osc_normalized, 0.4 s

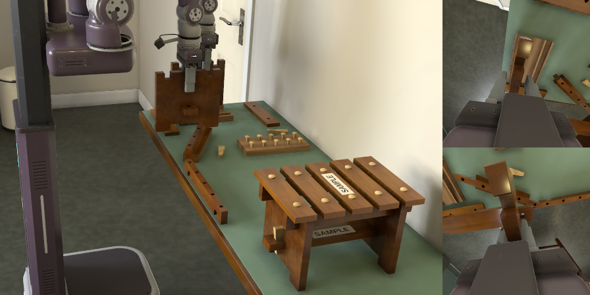R 296 -153 229, 0 0 -100, 0 -100 0, 22. L 461 193 177, -1 0 -100, 3 -100 0, 40. Base. Camera -231 -1827 842, 33 85 -42, 94 -34 5

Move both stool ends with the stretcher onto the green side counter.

[0.000, 0.000, 0.000, 0.000, 0.000, 0.000, 1.00, -0.002, 0.000, -0.167, 0.000, 0.000, 0.000, 0.14, 0.000, 0.000, 0.000]
